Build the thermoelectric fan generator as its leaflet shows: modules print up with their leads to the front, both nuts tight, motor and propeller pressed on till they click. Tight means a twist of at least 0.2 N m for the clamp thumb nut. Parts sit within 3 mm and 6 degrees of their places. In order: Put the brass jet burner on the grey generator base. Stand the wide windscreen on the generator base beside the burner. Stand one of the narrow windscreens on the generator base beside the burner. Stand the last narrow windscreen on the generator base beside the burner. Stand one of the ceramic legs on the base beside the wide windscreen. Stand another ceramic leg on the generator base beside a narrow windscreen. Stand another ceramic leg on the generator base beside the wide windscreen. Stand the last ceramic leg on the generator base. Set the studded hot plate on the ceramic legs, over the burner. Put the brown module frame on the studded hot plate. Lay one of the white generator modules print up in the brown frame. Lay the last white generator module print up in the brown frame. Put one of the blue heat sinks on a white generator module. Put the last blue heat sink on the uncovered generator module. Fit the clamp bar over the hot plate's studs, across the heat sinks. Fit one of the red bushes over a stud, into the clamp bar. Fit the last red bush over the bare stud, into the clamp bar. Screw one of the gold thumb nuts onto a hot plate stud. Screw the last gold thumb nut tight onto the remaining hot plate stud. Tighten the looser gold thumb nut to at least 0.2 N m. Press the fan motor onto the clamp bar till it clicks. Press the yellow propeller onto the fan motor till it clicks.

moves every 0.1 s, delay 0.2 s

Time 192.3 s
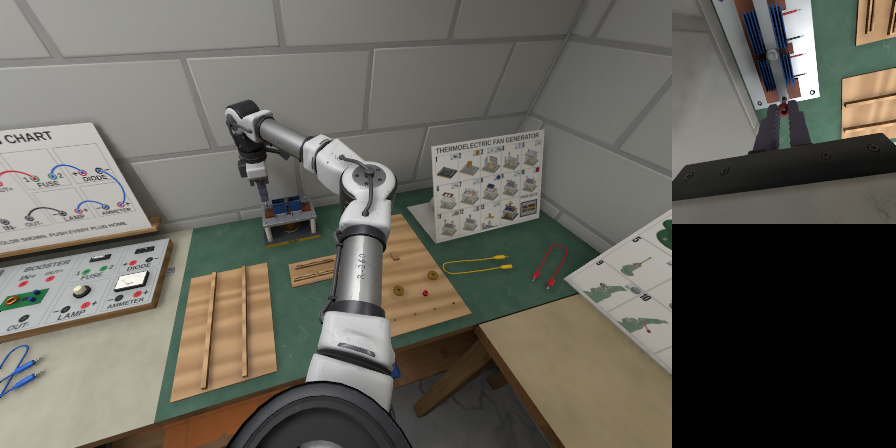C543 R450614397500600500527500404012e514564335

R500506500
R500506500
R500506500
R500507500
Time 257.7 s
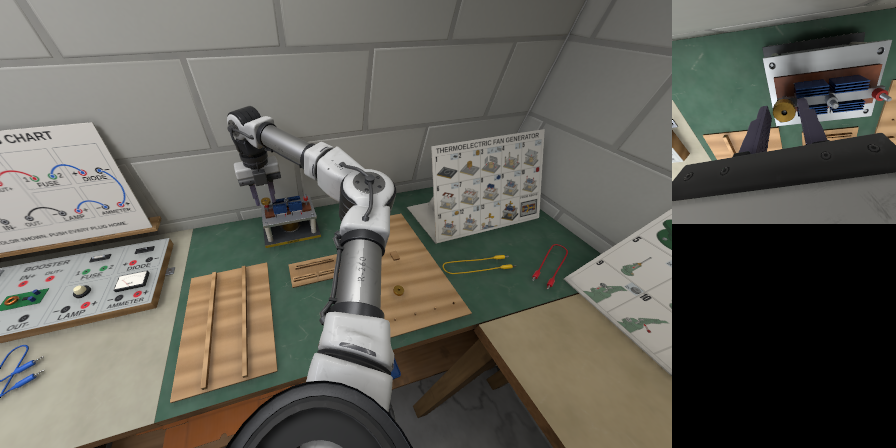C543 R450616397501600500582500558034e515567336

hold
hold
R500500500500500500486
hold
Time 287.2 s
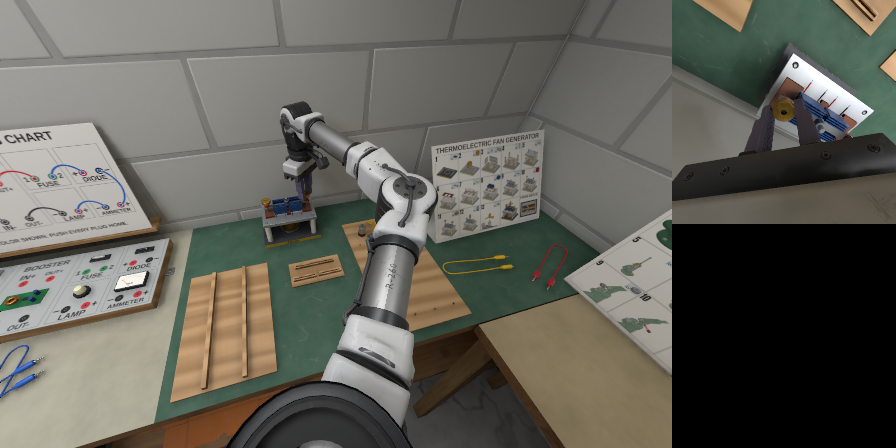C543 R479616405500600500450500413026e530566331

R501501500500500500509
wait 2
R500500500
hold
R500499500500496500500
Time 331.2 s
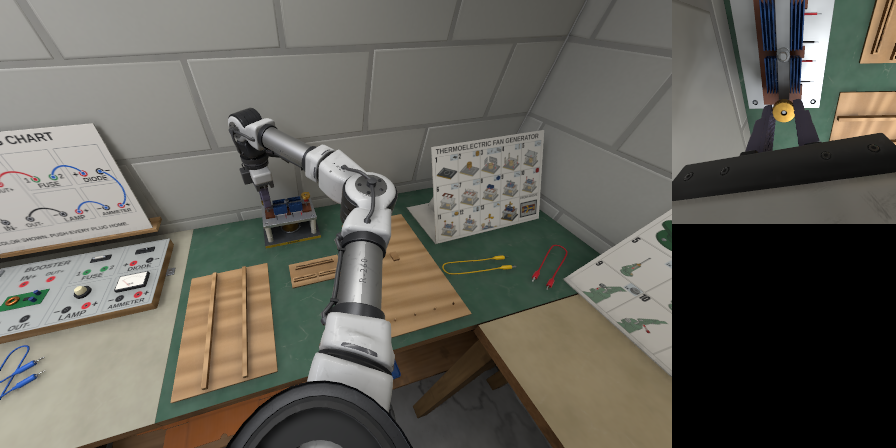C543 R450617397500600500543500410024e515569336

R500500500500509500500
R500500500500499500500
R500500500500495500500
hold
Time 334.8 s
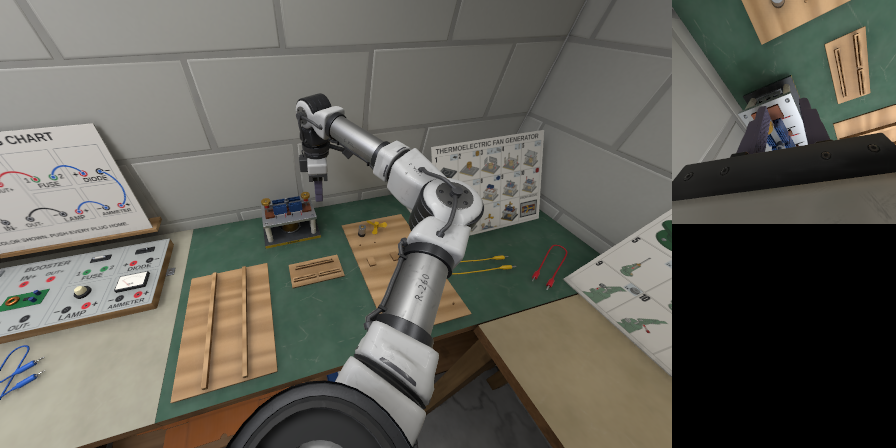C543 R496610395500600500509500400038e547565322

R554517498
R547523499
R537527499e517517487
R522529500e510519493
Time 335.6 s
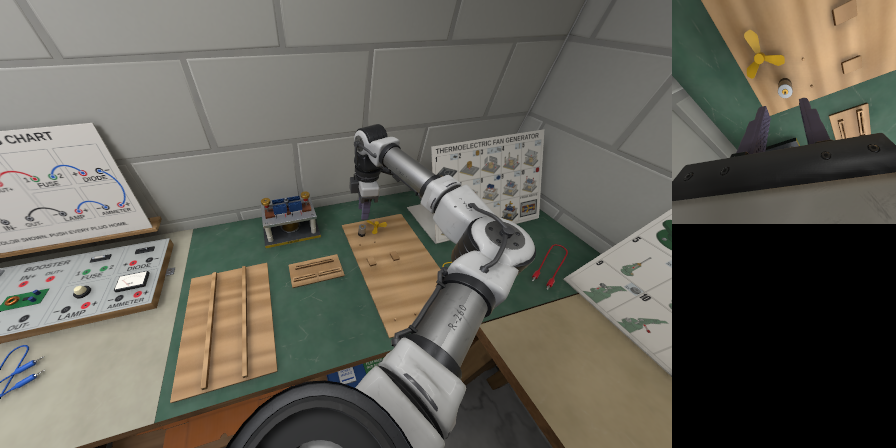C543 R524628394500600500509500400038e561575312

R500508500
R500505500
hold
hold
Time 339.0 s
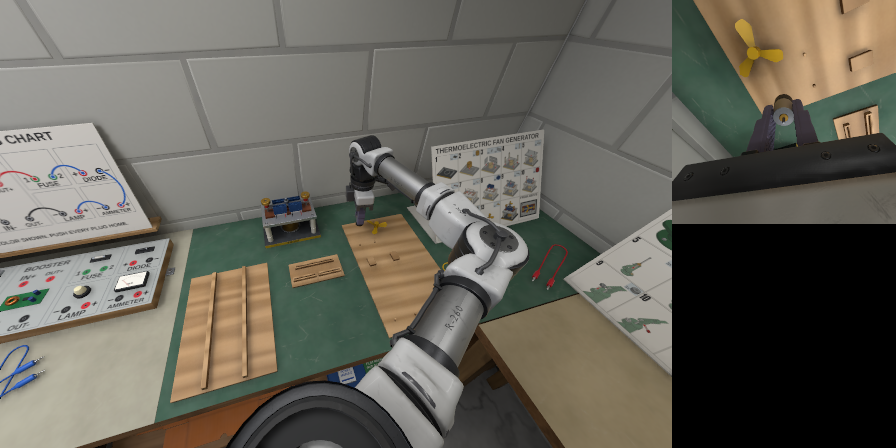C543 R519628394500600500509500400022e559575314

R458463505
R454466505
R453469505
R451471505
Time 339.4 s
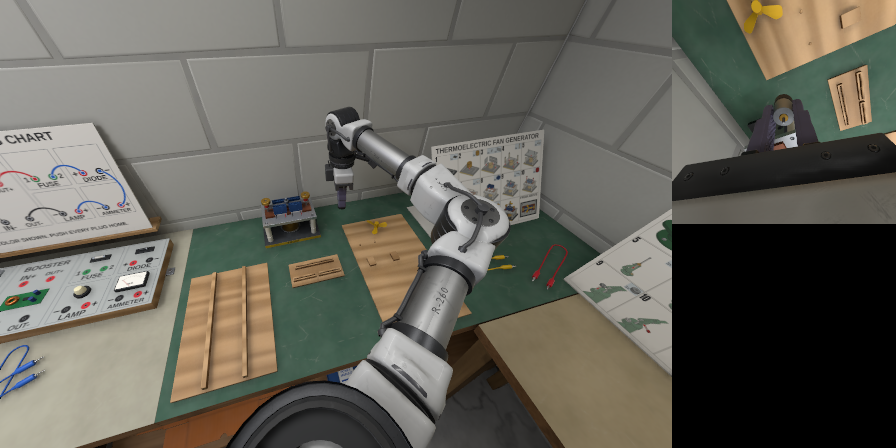C543 R502613396500600500509500400022e550567321

R451473506
R449475506
R449479506
R452490505
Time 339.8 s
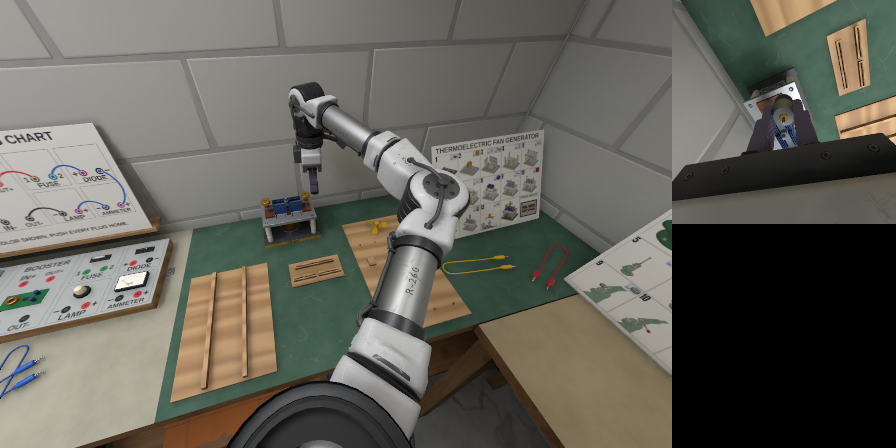C543 R479600399500600500509500400022e534560328

R458502505
R474514503
R489521501
R499520500
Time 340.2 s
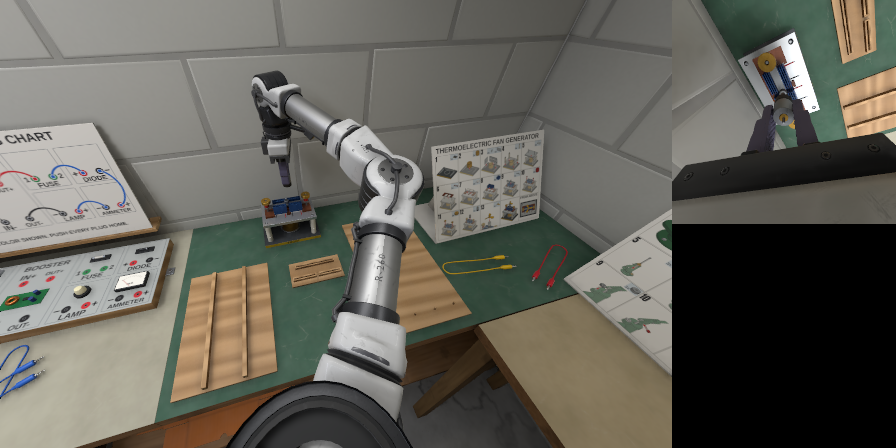C543 R465601401500600500509500400022e521560333

R500516500
R500512500
R500508500
R501504500
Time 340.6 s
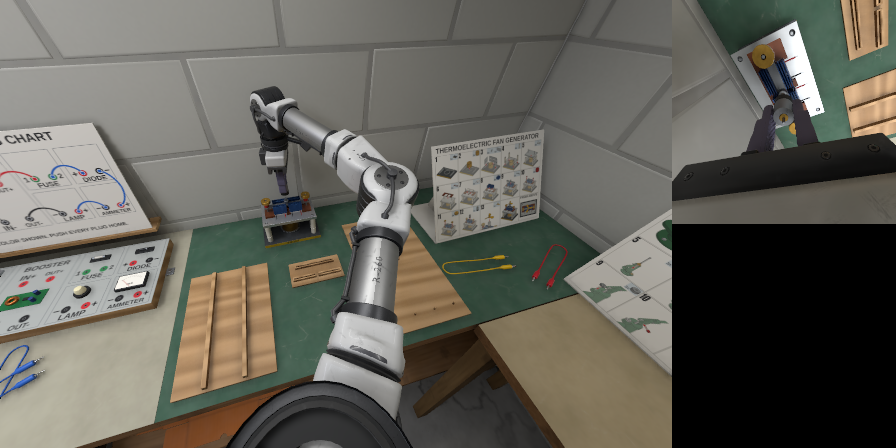C543 R464608400500600500509500400022e522563333

hold
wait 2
R500501501
R500503502
R499505502
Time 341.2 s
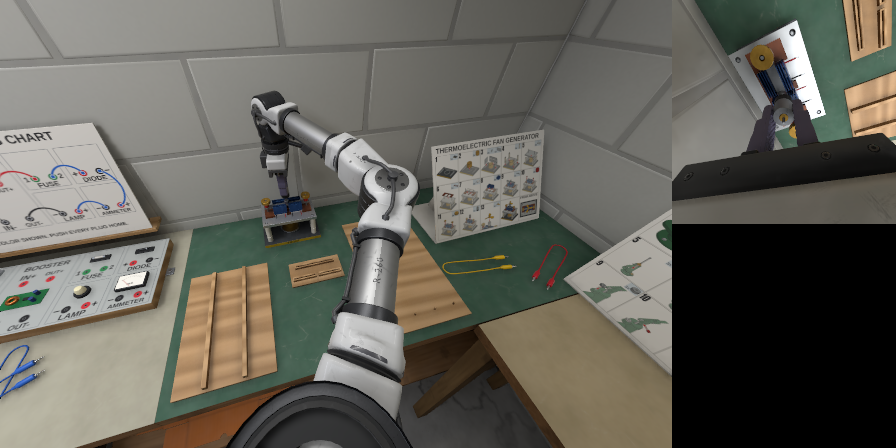C543 R465609400500600500509500400022e522564333

R499506501
R500506500
R500506500
R500506500
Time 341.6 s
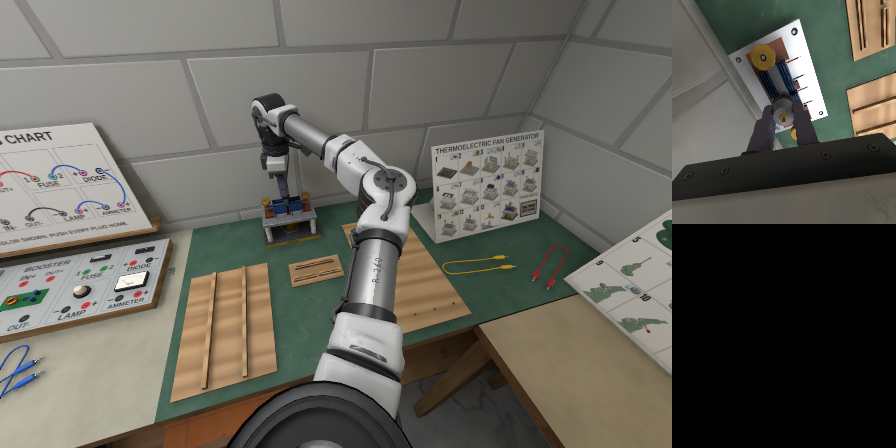C543 R464611401500600500509500400022e522565333

R500506500
R500506500
R500504500
hold
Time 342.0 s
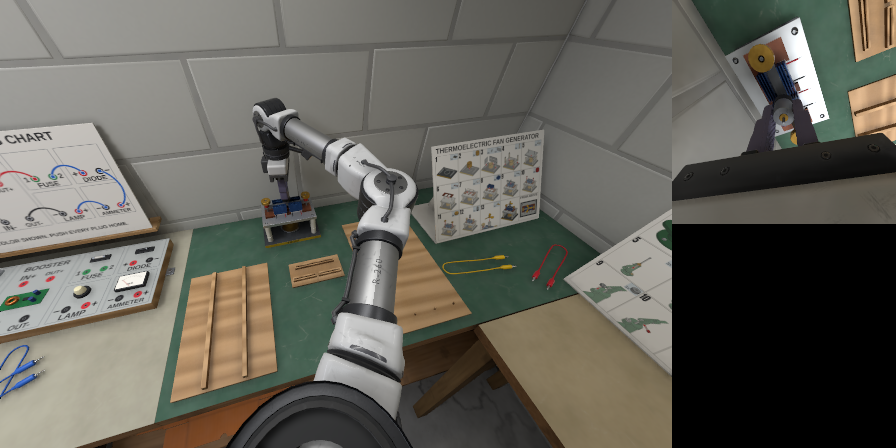C543 R464613401500600500509500400022e523566334

hold
R500502501
R500500501
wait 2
R500500500500500500514
R500500500500500500511
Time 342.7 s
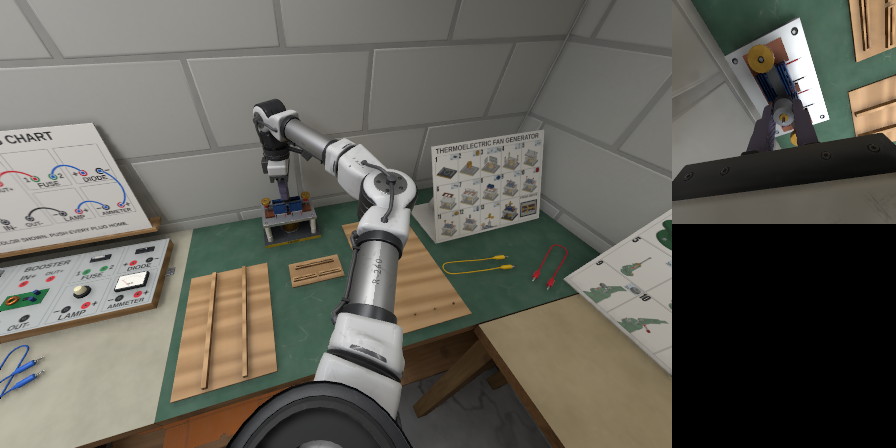C543 R464614401500600500509500400022e522566334

hold
hold
hold
hold
hold
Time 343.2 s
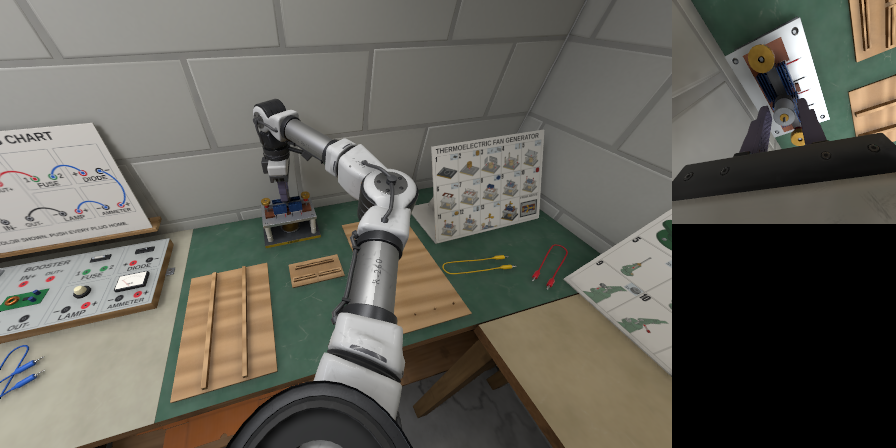C543 R464614401500600500509500400033e523566334

hold
R500496500
R500491500
R500485500
R500481500
R500475500
R504470500
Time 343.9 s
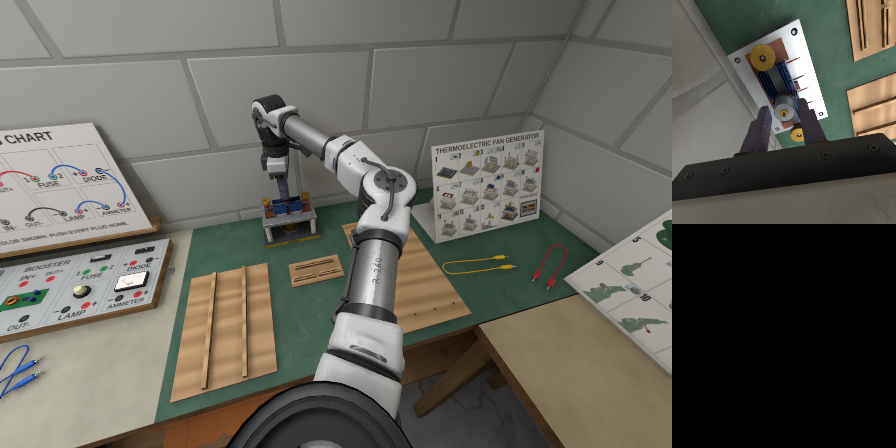C543 R465609401500600500509500400033e522563333

R520474500500499500500
R537485501e524498492
R549501501500498500500
R552514502500497500500
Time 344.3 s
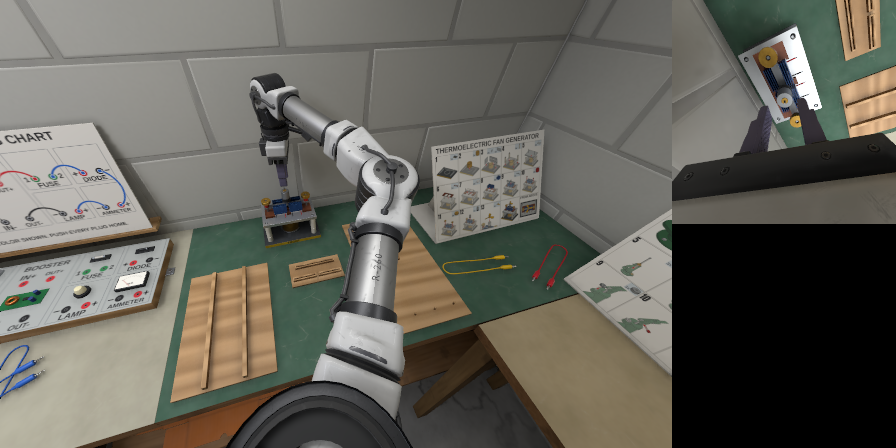C543 R470599401500600500510500400033e525559331

R552521501500497500500
R551523501500497500500
R551524501500497500500
R551525501500497500500
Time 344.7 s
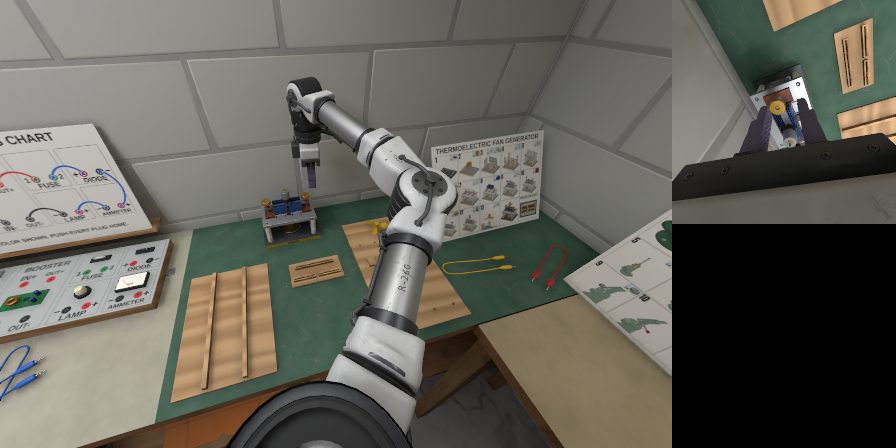C543 R493606401500600500514501401033e540564326

R550525502500497500500
R550526501500497500500
R549527501500497500500
R547528501500497500500
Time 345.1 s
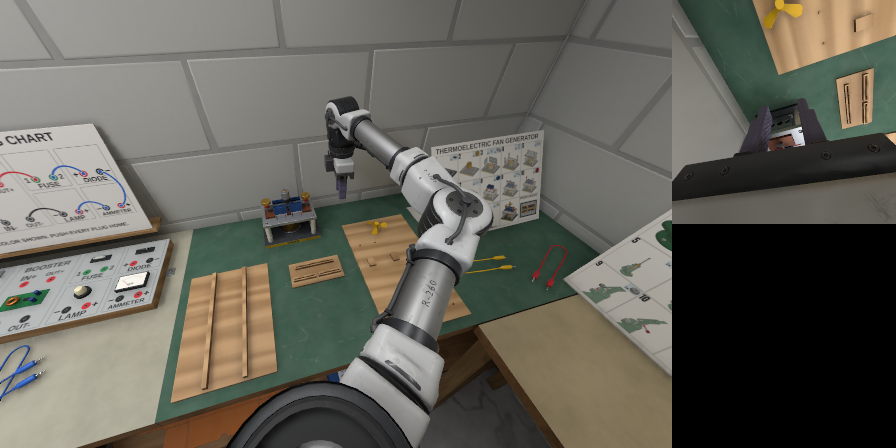C543 R514616402499600500518501402033e551569320

R541529502500497499500
R534529501500497499500
R525525501500497500500
R518521500500497500500
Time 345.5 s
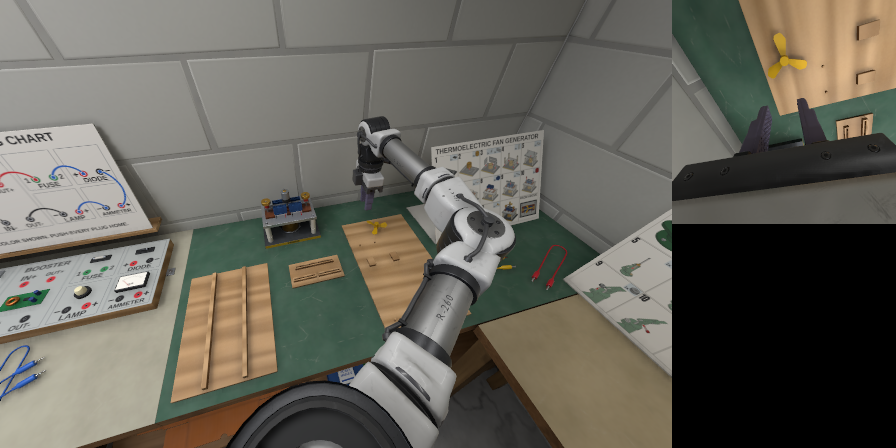C543 R530627402500600500522500402033e557575316

R510518500
R505514500500499500500
R502510500500499500500
R501508500
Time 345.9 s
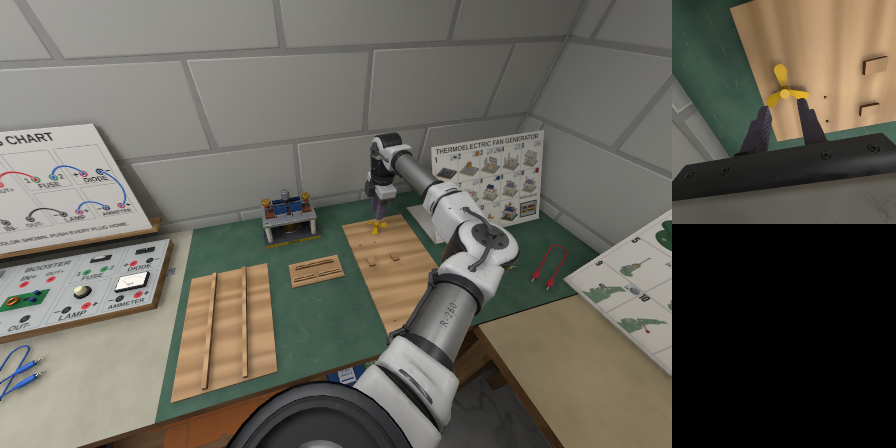C543 R536635402500600500525500403033e559579315

hold
hold
hold
R500504500
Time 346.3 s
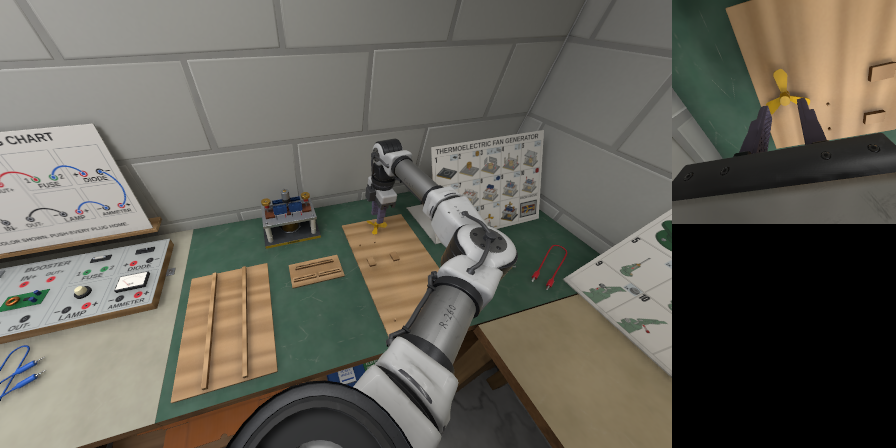C543 R537638402500600500526500404033e559580315

R500509500
R500512499
R500512499
R501511499
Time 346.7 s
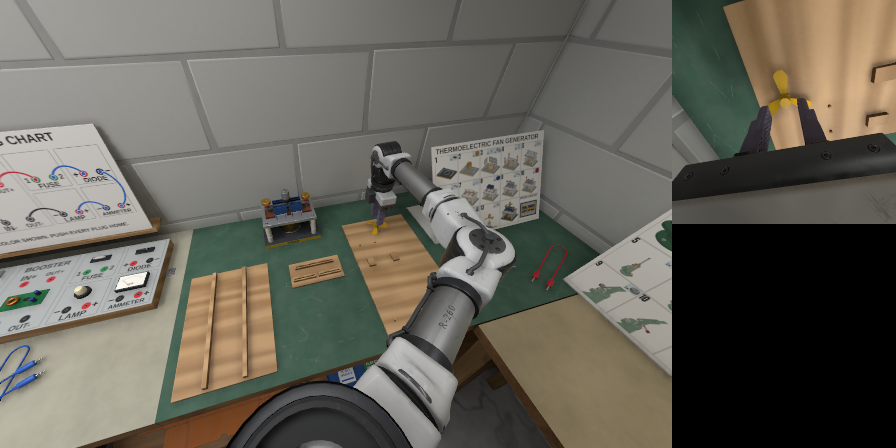C543 R537641402500600500526500404033e559581315

R500510500
R500507500
R500505500
hold
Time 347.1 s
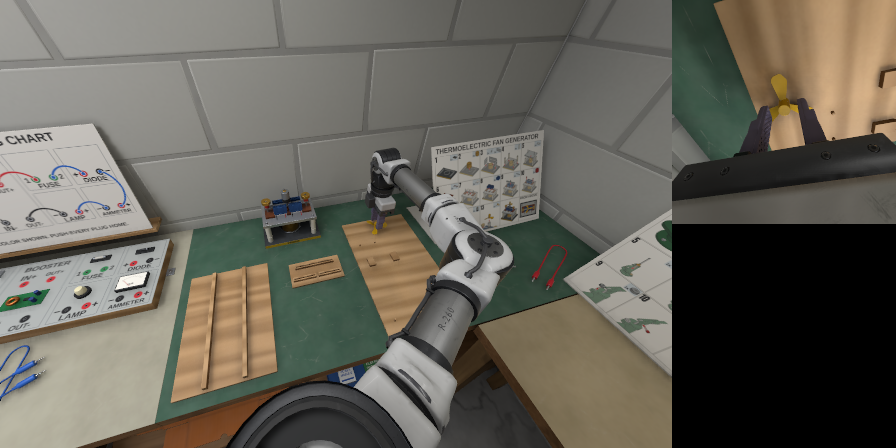C543 R537645402500600500526500404033e559583314

hold
hold
R500500500500500500474
hold
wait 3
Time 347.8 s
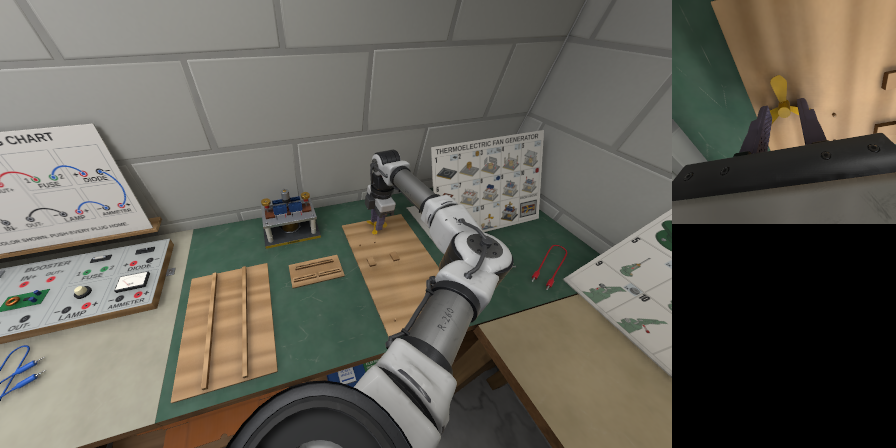C543 R537646402500600500526500404033e559584314

hold
hold
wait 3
R500495500
R499490500
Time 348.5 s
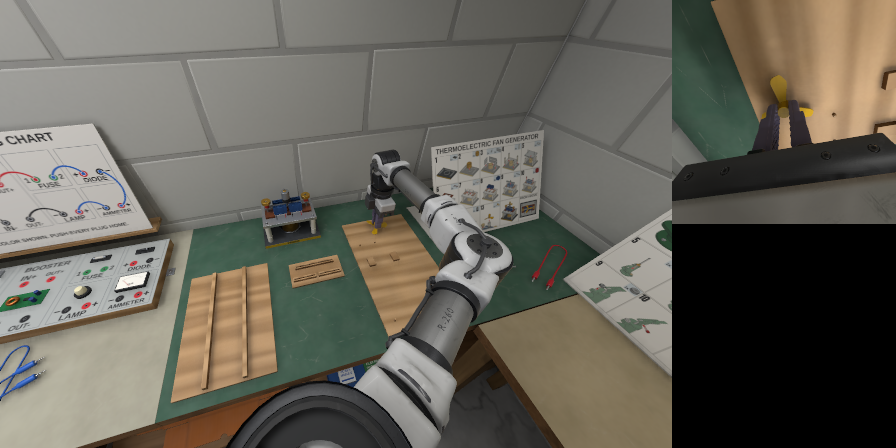C543 R537646402500600500526500404013e559584314

R498484500
R496480500
R490474500
R483468500
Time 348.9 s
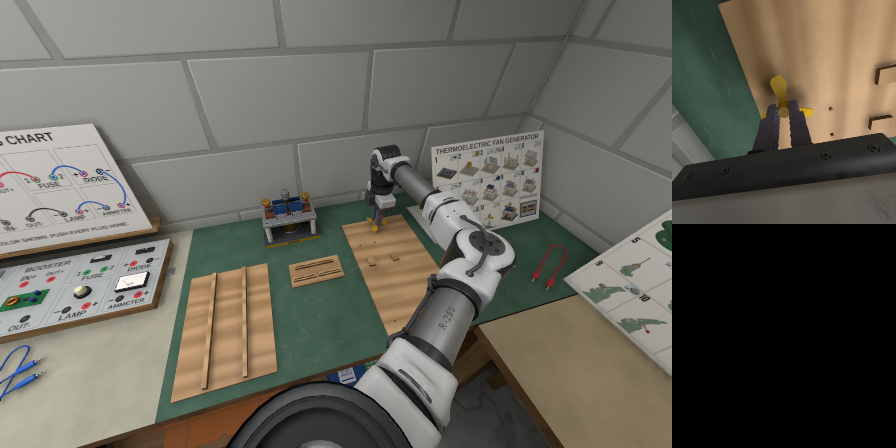C543 R536640402500600500526500403013e559581315

R473463499
R464461499
R457462499500499500500
R453465499
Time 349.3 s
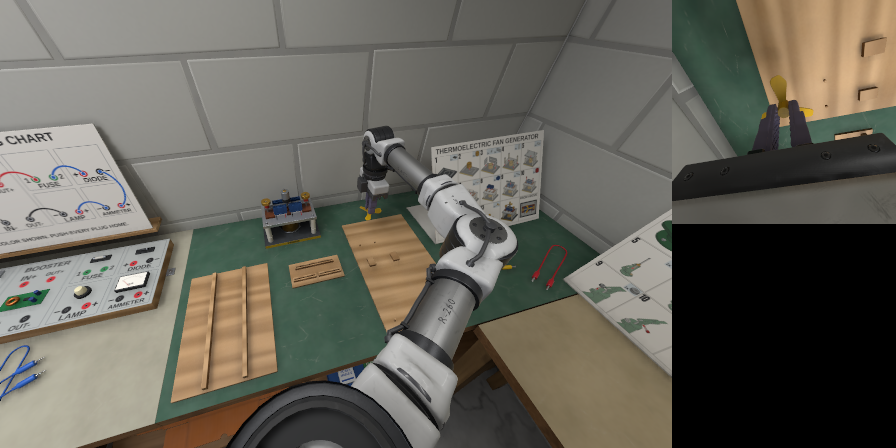C543 R524623402500600500526500404013e556573317

R451468499
R449471499e475488515
R448472499
R448473498
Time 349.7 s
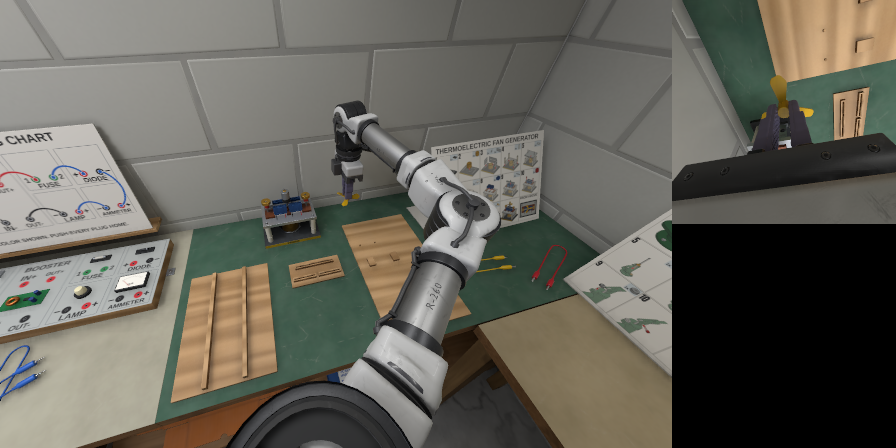C543 R506611401500600500527500404013e547566323

R447474499
R447476499
R449480499
R453485499
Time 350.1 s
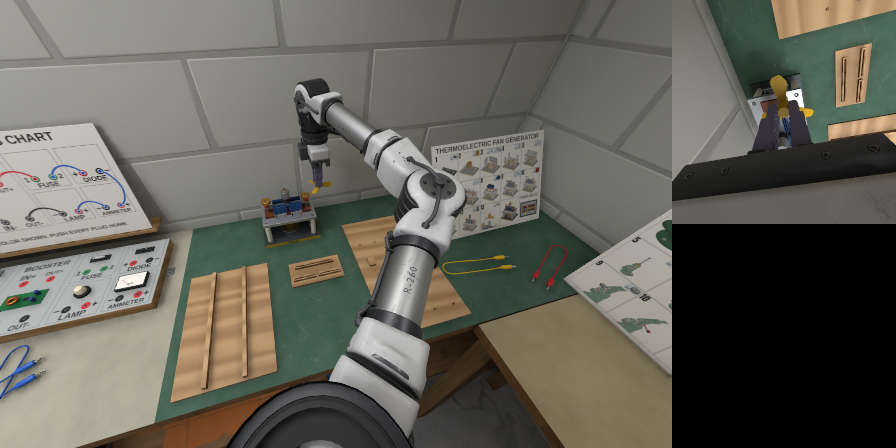C543 R484600401500600500527500404013e534561329

R461492499
R469500499
R481507500
R489511500
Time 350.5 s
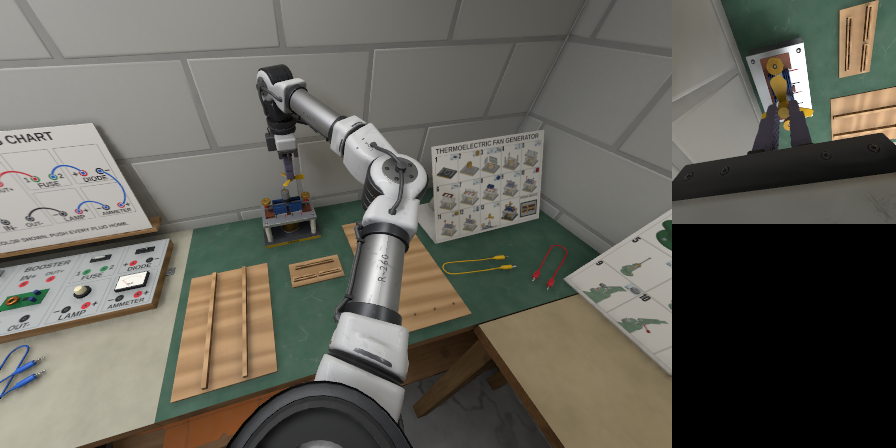C543 R467597401500600500527500404013e522558332

R496510500
R498508500
R500504500
R500502500
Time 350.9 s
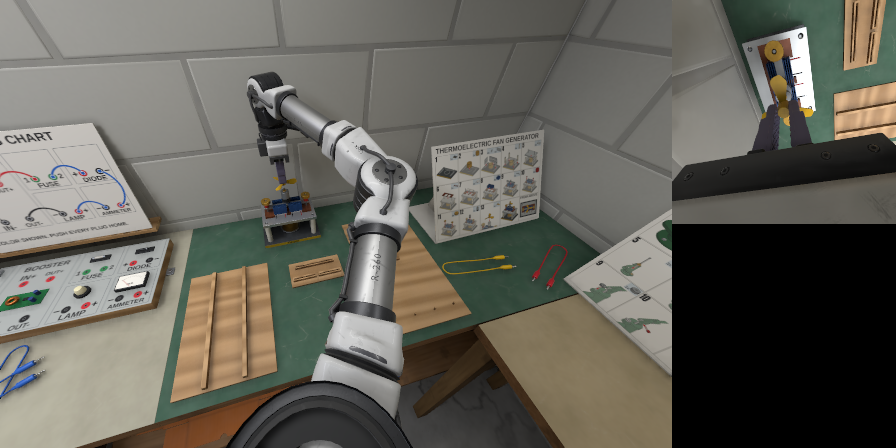C543 R465600401500600500527500404013e521560333

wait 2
R500501500
R500504500
R501506500
R501506500
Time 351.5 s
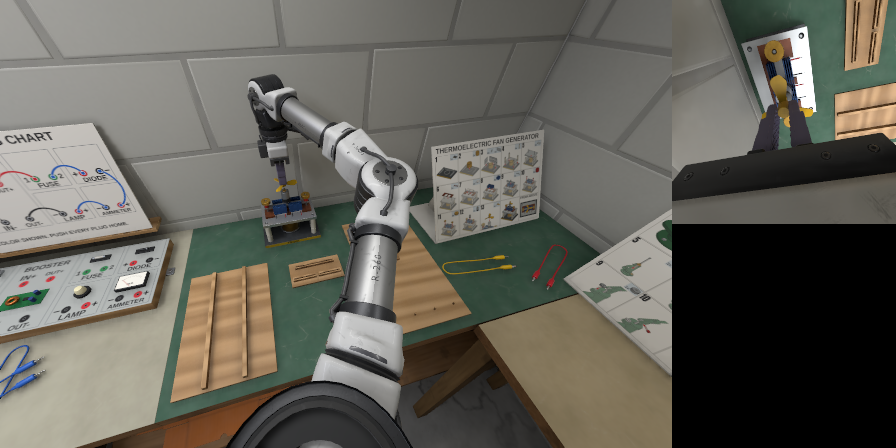C543 R465601401500600500527500404013e521561333

R500506500
R500506500
R500506500
R500506500
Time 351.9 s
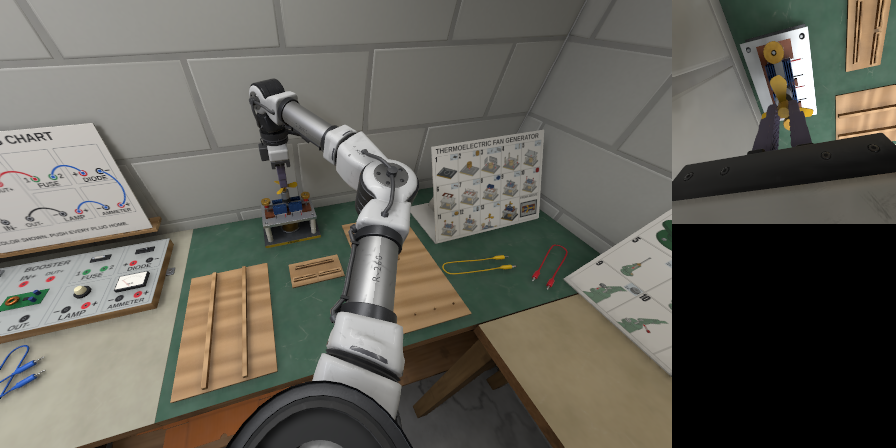C543 R465604401500600500527500404013e522562333

R500505500
hold
hold
R500502500
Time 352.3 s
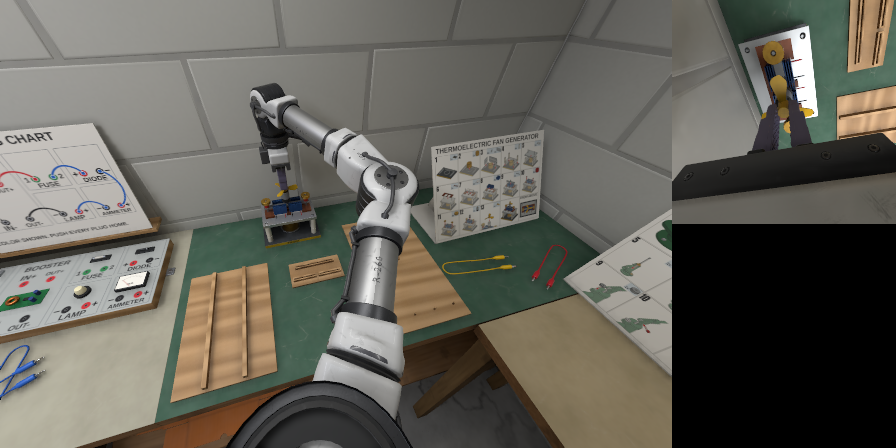C543 R465605401500600500527500404013e522562333

R500500500
hold
hold
R500500500500500500516
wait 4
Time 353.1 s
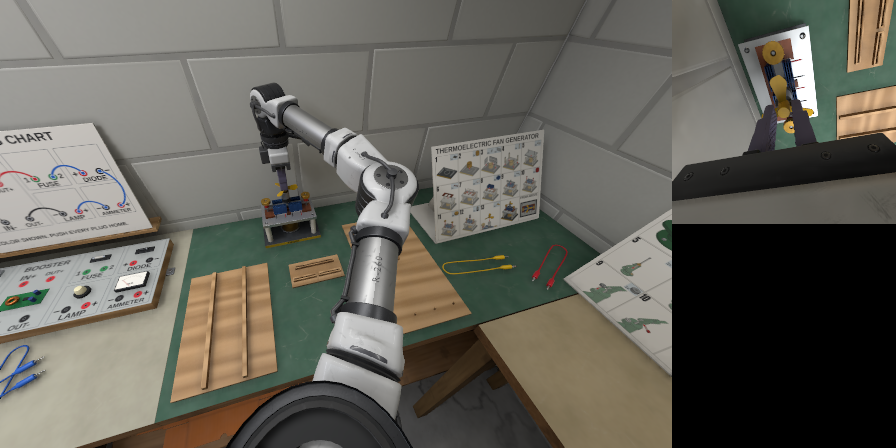C543 R465605401500600500527500404029e522562333

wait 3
R500495500500500500540
R500490500500500500540
R500483499500500500540
R500478496500500500540
R503474487500500500540
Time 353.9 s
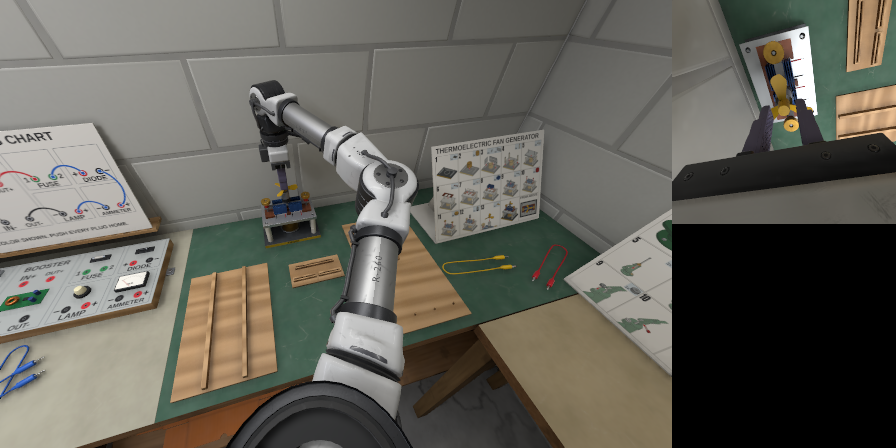C543 R465601401500600500527500404049e521560333

R505472477500500500540
R508473468500500500532e525482487
R509477463e529479483
R509484462e528482483
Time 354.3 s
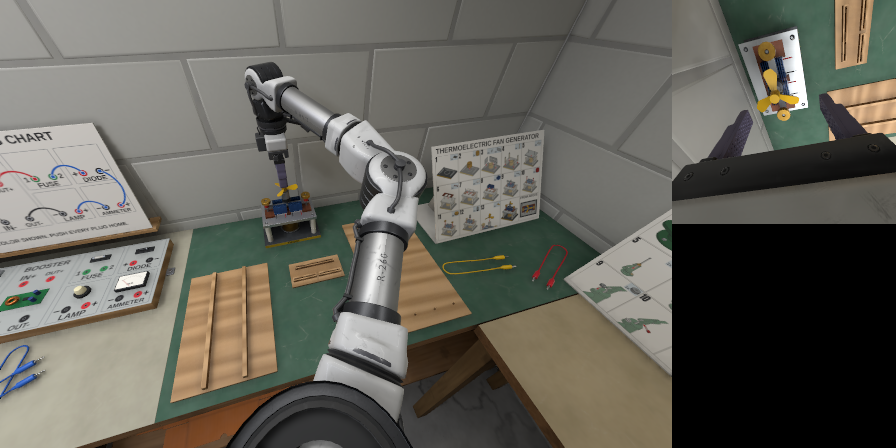C543 R464591393500600500528501404099e526553329

R508489466
R507493474
R505496482
R502499491
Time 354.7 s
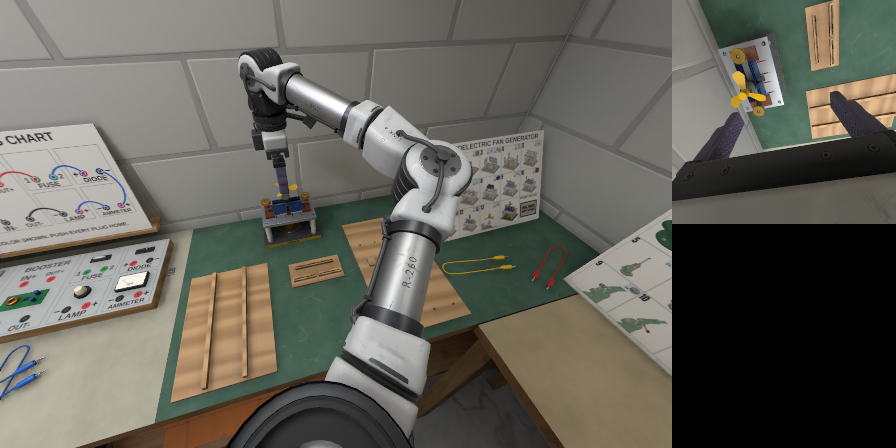C543 R469585380500600501527501404110e537549324

R500500497
hold
R500500500
hold
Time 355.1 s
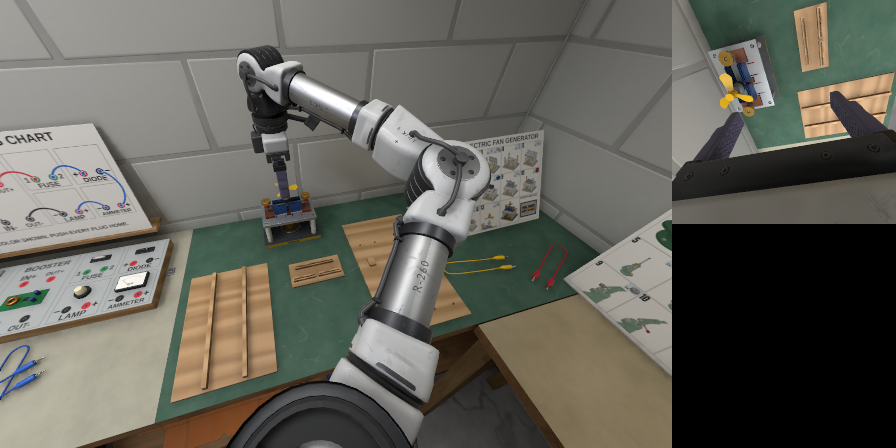C543 R470585377500600501527501404110e538549323

hold
hold
hold
hold
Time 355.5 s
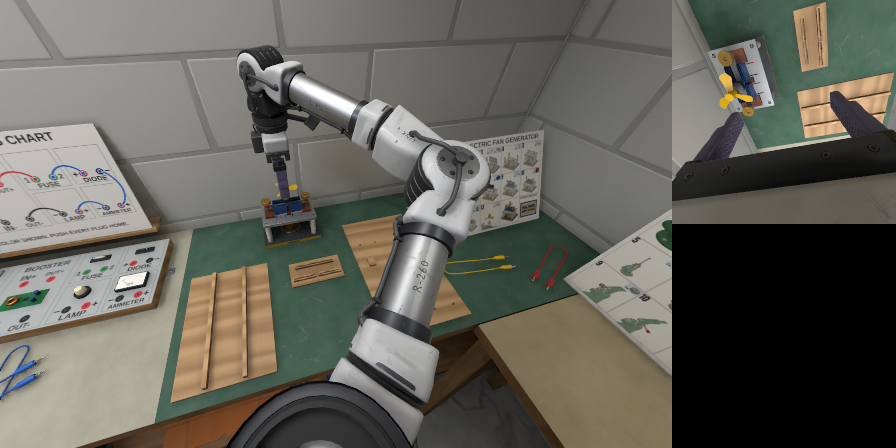C543 R470585376499600500527500404110e538549323

hold
hold
hold
hold
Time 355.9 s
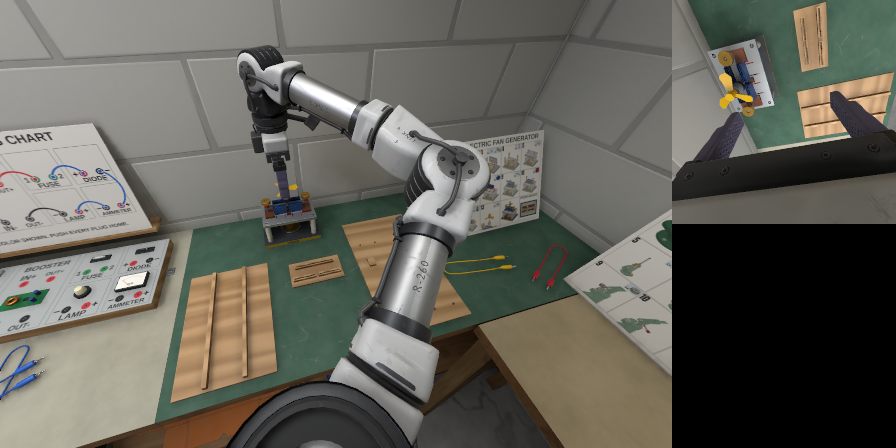C543 R470585376499600500527500404110e538549323

done
